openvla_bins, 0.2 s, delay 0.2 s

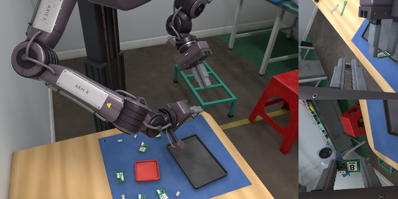R 148 48 859, 71 -7 70, -51 63 59, 39. L 174 -48 816, 37 92 -13, -57 34 74, 10. Base. Camera 715, 0 -78 -63

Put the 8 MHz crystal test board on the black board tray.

148 121 123 167 118 143 69 130 132 127 128 128 128 11 128 128 128
